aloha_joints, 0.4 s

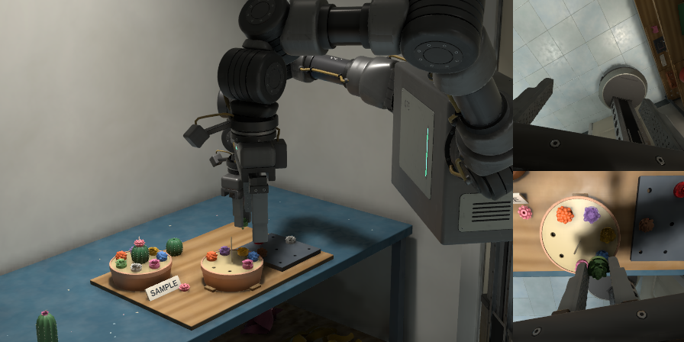R joints 102 51 -114 119 -73 -1 12, 443 -347 159, 0 0 -100, -59 -81 0, 26. L joints -30 143 38 97 -78 43 133, 487 399 451, 0 0 -100, 0 -100 0, 110. Torso joints 847. Camera 601 1545 897, -10 -95 -31, -99 11 -2
[-0.520, 2.492, 0.661, 1.692, -1.361, 0.744, 2.315, 1.00, 1.776, 0.891, -1.995, 2.074, -1.282, -0.011, 0.217, 0.24, 0.847]

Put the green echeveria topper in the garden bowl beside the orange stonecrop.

[-0.520, 2.494, 0.663, 1.693, -1.361, 0.745, 2.318, 1.00, 1.776, 0.696, -2.069, 1.815, -1.181, 0.065, 0.156, 0.21, 0.847]
